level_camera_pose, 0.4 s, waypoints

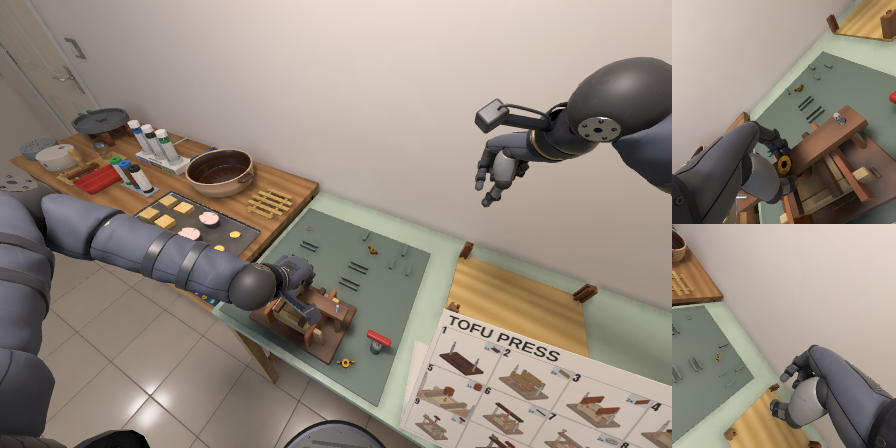R 266 291 359, 0 100 0, 10 0 99, 17, tips 15 24 124, 15 69 125, 6 43 74, -10 40 66, -22 39 60. L -89 553 307, -10 99 8, -47 2 -88, 28, tips 15 -25 124, 24 -68 125, 6 -68 125, -10 -43 56, -22 -41 51. Base. Camera 1514, 0 72 69, 100 0 0
R566573340500600500510500599017t500500500i500500500m500500500r500500500l500500500 L478638327490599508453502412028t500500500i500500500m500500500r500500500l500500500 B500500500

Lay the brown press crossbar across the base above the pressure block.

R566573340500600500510500599016i500501500m501500500r499500500 L478633327489599508453502412037t500505500i500495500m500495500r500501500l501500501
